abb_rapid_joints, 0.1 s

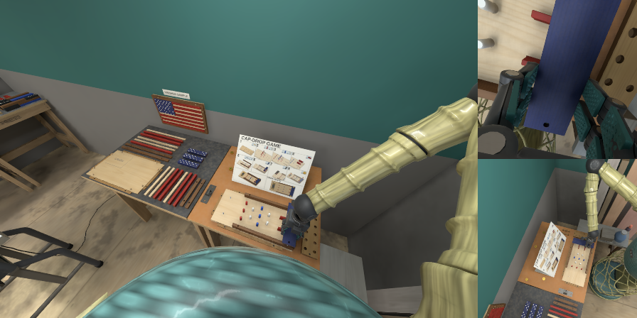R joints 116 28 23 139 -120 -39 122, 431 -179 936, 0 0 -100, -19 -98 0, 55. Torso joints 835. Base. Camera 129 11 1684, 69 11 -72, 16 -99 0
MoveAbsJ [115.8,28.4,23.0,138.8,-119.9,-38.8,121.8], vmax, fine, tool0;
g_MoveTo 55.1;
Set_torso [834.6];
Set_base [0.0,0.0,0.0];

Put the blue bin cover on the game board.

MoveAbsJ [115.6,28.4,22.9,138.7,-120.1,-38.9,121.9], vmax, fine, tool0;
g_MoveTo 45.4;
